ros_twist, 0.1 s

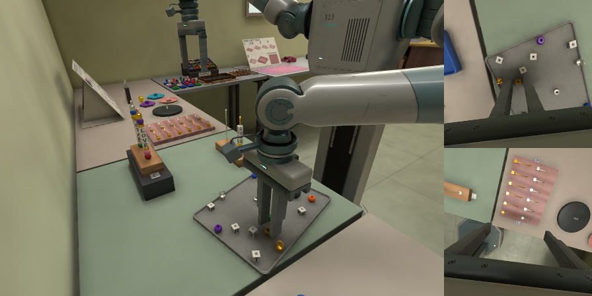R 459 -422 254, 0 0 -100, 0 -100 0, 128. L 691 193 32, 0 0 -100, -14 -99 0, 26. Base. Camera 970 408 400, -53 -70 -47, -78 62 -4

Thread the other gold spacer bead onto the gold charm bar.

right_twist: {linear: {x: 0.000, y: 0.000, z: 0.000}, angular: {x: 0.00, y: 0.00, z: 0.00}}
right_gripper: {position: 0.128}
left_twist: {linear: {x: 0.002, y: 0.002, z: -0.027}, angular: {x: 0.00, y: 0.00, z: 0.00}}
left_gripper: {position: 0.026}
cmd_vel: {linear: {x: 0.000, y: 0.000}, angular: {z: 0.00}}
